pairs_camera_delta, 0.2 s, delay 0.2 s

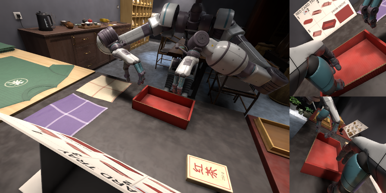R -57 -90 709, 12 90 42, 76 19 -62, 74, tips 22 11 153, 30 105 154, 6 106 154. L 176 -42 699, -9 82 56, 45 -47 76, 28, tips 21 -32 153, 30 -81 155, 6 -80 154. Base. Camera 1271, 10 -82 -56

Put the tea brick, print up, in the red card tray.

R: position x=-39 y=-25 z=+13 rotation rx=+1.0 ry=+8.7 rz=+8.9 grip=+1 thumb thumb_x=+0 thumb_y=+0 thumb_z=+0 index index_x=+0 index_y=+0 index_z=+0 middle middle_x=+0 middle_y=+0 middle_z=+0 | L: position x=+15 y=+30 z=-70 rotation rx=+0.3 ry=-2.3 rz=-1.1 grip=+33 thumb thumb_x=+0 thumb_y=+18 thumb_z=+0 index index_x=+0 index_y=-17 index_z=+0 middle middle_x=+0 middle_y=-19 middle_z=+0 | base forward=+0 left=+0 turn_left=+0.0
